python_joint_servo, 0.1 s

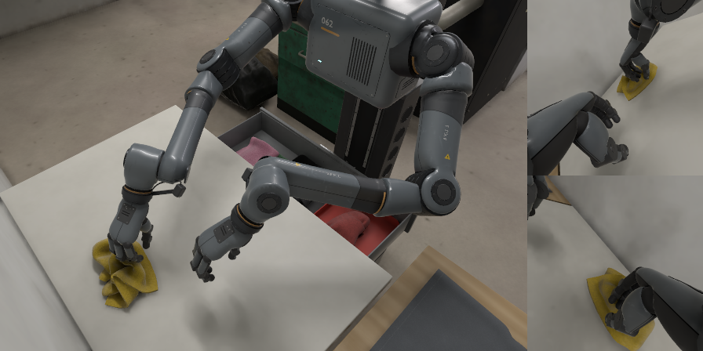R joints 61 19 -52 52 44 -53 24, 761 -50 176, -2 -1 -100, 95 32 -2, 16, tips 16 30 123, 25 63 125, 6 62 124, -14 63 121. L joints 40 38 -37 97 38 -70 28, 661 126 235, 1 -1 -100, -94 34 -1, 40, tips 17 -18 123, 26 -75 124, 6 -75 124, -15 -76 121. Torso joints 637. Base. Camera 872 490 953, -46 -49 -74, -73 69 0
right.servo_j([1.071, 0.327, -0.905, 0.912, 0.774, -0.933, 0.427])
right.gripper.move(0.016)
right.move_thumb(0.016, 0.030, 0.123)
right.move_index(0.025, 0.063, 0.125)
right.move_middle(0.006, 0.062, 0.124)
right.move_ring(-0.014, 0.063, 0.121)
left.servo_j([0.697, 0.658, -0.644, 1.697, 0.669, -1.229, 0.481])
left.gripper.move(0.040)
left.move_thumb(0.017, -0.018, 0.123)
left.move_index(0.026, -0.075, 0.124)
left.move_middle(0.006, -0.075, 0.124)
left.move_ring(-0.015, -0.076, 0.121)
torso.move(0.637)
base.move(0.000, 0.000, 0.000)

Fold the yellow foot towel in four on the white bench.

right.servo_j([1.123, 0.234, -0.931, 0.746, 0.768, -0.873, 0.433])
right.gripper.move(0.012)
right.move_thumb(0.016, 0.031, 0.123)
right.move_index(0.025, 0.062, 0.125)
right.move_middle(0.006, 0.062, 0.125)
right.move_ring(-0.014, 0.063, 0.120)
left.move_middle(0.006, -0.074, 0.124)
